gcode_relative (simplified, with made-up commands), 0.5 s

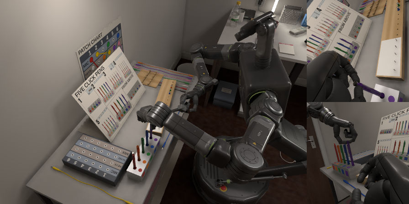R 375 112 855, 3 89 -45, 86 20 47, 4, tips 17 33 106, 18 61 108, 6 43 74, -10 40 66, -21 39 60. L 543 280 927, 6 -4 -100, -50 87 -7, 0, tips 17 -35 106, 19 -55 107, 6 -44 64, -10 -42 57, -22 -41 52. Base. Camera 442 915 1695, 10 -71 -70, -99 -14 0

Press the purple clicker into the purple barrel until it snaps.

T1 G91 G1 X-0.3 Y-0.3 Z0.2
T2 G91 G1 X-0.7 Y-0.3 Z-5.9
